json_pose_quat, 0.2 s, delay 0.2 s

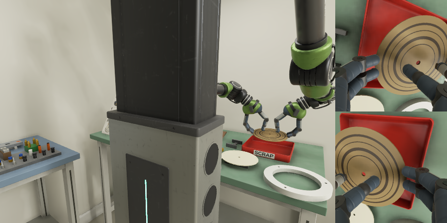R 616 -171 111, 5 30 -95, 21 -93 -28, 33, tips 0 -26 145, 12 24 146, -12 24 146. L 594 -55 111, 15 -26 -95, 16 -95 28, 34, tips 0 26 145, 12 -25 147, -12 -25 147. Base. Camera -463 -274 409, 79 59 -20, 60 -80 -1
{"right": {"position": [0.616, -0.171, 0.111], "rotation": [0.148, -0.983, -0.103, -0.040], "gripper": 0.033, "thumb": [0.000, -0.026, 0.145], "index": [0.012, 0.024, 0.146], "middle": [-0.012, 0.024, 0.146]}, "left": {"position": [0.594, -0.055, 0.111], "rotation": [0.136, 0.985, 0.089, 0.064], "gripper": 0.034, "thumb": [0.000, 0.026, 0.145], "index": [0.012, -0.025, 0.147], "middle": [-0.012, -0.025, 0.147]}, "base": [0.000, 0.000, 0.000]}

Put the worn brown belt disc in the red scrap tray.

{"right": {"position": [0.614, -0.167, 0.095], "rotation": [0.122, -0.985, -0.103, -0.067], "gripper": 0.018, "index": [0.012, 0.020, 0.145], "middle": [-0.012, 0.015, 0.144]}, "left": {"position": [0.594, -0.059, 0.096], "rotation": [0.101, 0.987, 0.088, 0.087], "gripper": 0.019, "index": [0.012, -0.018, 0.145], "middle": [-0.012, -0.016, 0.144]}}
